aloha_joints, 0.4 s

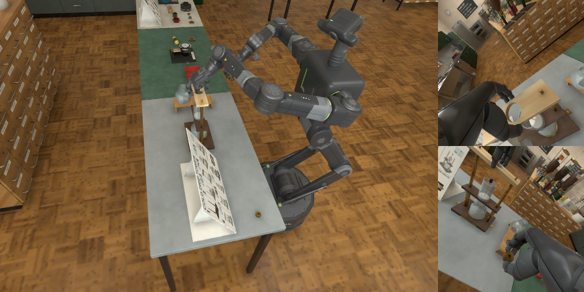R joints 77 83 -70 136 64 -70 51, 380 -298 251, 0 1 -100, 100 9 0, 18, tips 15 30 124, 24 63 125, 6 63 125, -10 43 56, -22 42 51. L joints 101 -3 -86 61 62 -84 70, 590 -86 326, 0 0 -100, -100 -10 0, 54, tips 15 -11 125, 24 -80 125, 6 -80 125, -10 -42 56, -22 -42 50. Torso joints 309. Base. Camera 668 931 1101, -13 -64 -76, -99 13 6
[1.759, -0.056, -1.507, 1.070, 1.077, -1.472, 1.227, 0.56, 0.015, -0.011, 0.125, 0.024, -0.080, 0.125, 0.006, -0.080, 0.125, -0.010, -0.042, 0.056, -0.022, -0.042, 0.050, 1.343, 1.454, -1.228, 2.368, 1.123, -1.219, 0.894, 0.19, 0.015, 0.030, 0.124, 0.024, 0.063, 0.125, 0.006, 0.063, 0.125, -0.010, 0.043, 0.056, -0.022, 0.042, 0.051, 0.309, 0.000, 0.000, 0.000]

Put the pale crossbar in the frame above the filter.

[1.758, -0.056, -1.507, 1.072, 1.077, -1.472, 1.228, 0.65, 0.015, -0.006, 0.124, 0.024, -0.085, 0.125, 0.006, -0.086, 0.125, -0.011, -0.042, 0.057, -0.022, -0.042, 0.050, 1.343, 1.454, -1.227, 2.368, 1.124, -1.219, 0.894, 0.04, 0.015, 0.040, 0.121, 0.023, 0.059, 0.124, 0.006, 0.058, 0.123, -0.010, 0.043, 0.056, -0.021, 0.041, 0.052, 0.309, 0.000, 0.000, 0.000]
